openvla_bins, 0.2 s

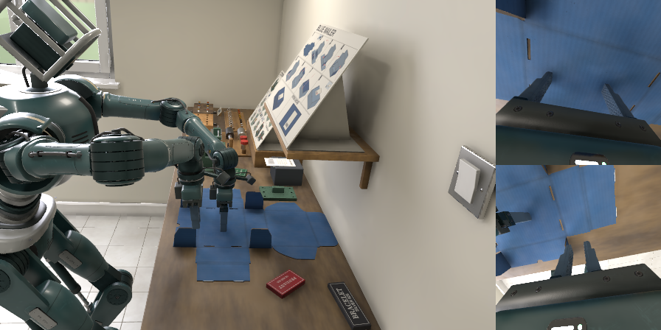R -139 150 1073, 3 91 40, 7 40 -91, 22. L -79 172 1279, -6 92 40, 8 40 -91, 94. Base. Camera 1487, 7 -91 -40

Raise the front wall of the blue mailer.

103 125 141 128 131 120 51 128 128 128 128 128 128 220 128 128 128
